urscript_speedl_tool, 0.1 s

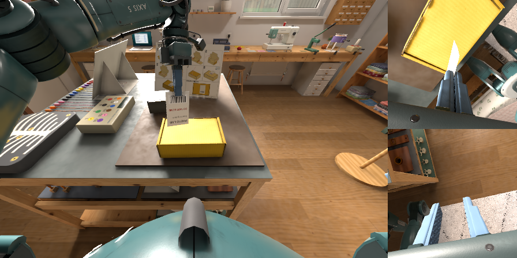R 438 251 130, 1 96 28, 100 0 -1, 33. L -50 181 374, -2 95 -30, 40 -27 -88, 0. Base. Head 0 42. Camera 409, 0 67 74, 100 0 0

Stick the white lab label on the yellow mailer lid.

speedl(in_tool([0.000, 0.000, 0.000, 0.00, 0.00, 0.00]), a=5) # right
rq_move(178) # right
speedl(in_tool([0.038, 0.070, 0.027, -0.30, -0.02, 1.09]), a=5) # left
rq_move(255) # left
set_base([0.000, 0.000, 0.00])
set_head([0.00, 0.00])
